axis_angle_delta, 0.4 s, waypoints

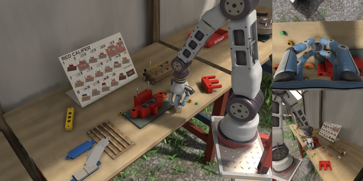R 571 -157 873, 1 0 -100, 66 75 1, 14, tips 20 -15 145, 18 15 145, -18 13 145, -18 -14 145. Base. Camera 626 873 1752, 12 -78 -61, -99 -12 -5

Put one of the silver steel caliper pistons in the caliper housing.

position: 1.0 0.1 3.0; rotation: -0.27 0.94 0.20 0.1; gripper: 0.0; thumb: -0.2 1.8 -0.9; index: 0.0 -2.8 -1.5; middle: 0.0 -2.6 -1.5; ring: 0.0 2.7 -1.4
base: 0.0 0.0 0.0
